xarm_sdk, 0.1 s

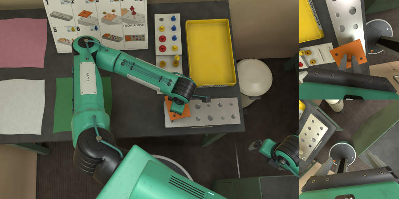R 398 -215 1094, 0 0 -100, 0 -100 0, 110. L 408 152 981, 0 0 -100, -96 -27 0, 15. Base. Camera 88 72 2221, 21 15 -97, 57 -82 0
right.set_servo_cartesian([398.4, -215.1, 1094.2, 180.0, 0.1, 0.0])
right.set_gripper_position(850)
left.set_servo_cartesian([408.2, 151.8, 981.1, 179.8, 0.2, -74.4])
left.set_gripper_position(115)
base.move(0.0, 0.0, 0.0)

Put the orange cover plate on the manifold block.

right.set_servo_cartesian([398.5, -215.0, 1094.1, 180.0, 0.1, 0.0])
left.set_servo_cartesian([400.5, 145.0, 976.9, 179.6, -0.1, -81.4])
left.set_gripper_position(0)
base.move(0.1, 0.1, 0.0)
